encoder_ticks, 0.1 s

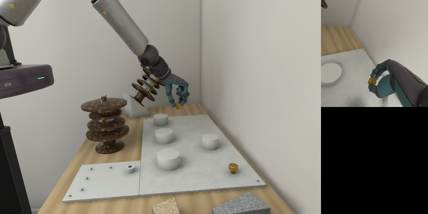R joints -15 59 21 87 30 -3 -57, 575 346 958, 5 3 -100, 68 73 6, 17, tips 16 31 124, 23 63 125, 6 63 125, -10 42 56, -22 42 51. Torso joints 834. Base. Camera 771 -494 1197, -29 91 -28, 95 29 -5
1877,2718,2283,3041,2385,2018,1398,17,16,31,124,23,63,125,6,63,125,-10,42,56,-22,42,51,834,0,0,2048

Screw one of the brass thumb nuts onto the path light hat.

1997,2633,2393,3181,2314,2029,1350,3,17,45,120,23,57,123,6,56,122,-11,43,56,-21,41,52,834,0,0,2048
